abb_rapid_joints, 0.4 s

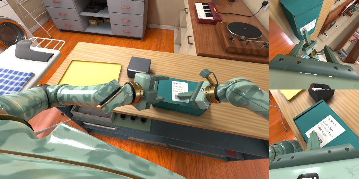R joints 65 44 -79 108 94 -53 -7, 458 -65 929, 15 65 -74, 97 -23 0, 0. L joints 36 38 -62 144 164 78 140, 391 23 1031, 69 -59 -43, 59 10 80, 70. Torso joints 359. Base. Head 22 56. Camera 125 27 1383, 52 21 -83, 38 -93 0
T_ROB_R: MoveAbsJ [65.0,44.5,-79.3,107.5,93.7,-53.2,-6.8], vmax, fine, tool0;
T_ROB_R: g_MoveTo 0.0;
T_ROB_L: MoveAbsJ [36.5,37.8,-62.2,143.7,163.6,77.8,139.9], vmax, fine, tool0;
T_ROB_L: g_MoveTo 70.2;
Set_torso [358.6];
Set_base [0.0,0.0,0.0];
Set_head [22.1,55.7];

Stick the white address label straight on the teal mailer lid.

T_ROB_R: MoveAbsJ [69.9,48.3,-77.3,110.6,101.3,-58.0,-5.9], vmax, fine, tool0;
T_ROB_R: g_MoveTo 40.0;
T_ROB_L: MoveAbsJ [36.5,37.7,-62.3,143.6,163.6,77.8,139.9], vmax, fine, tool0;
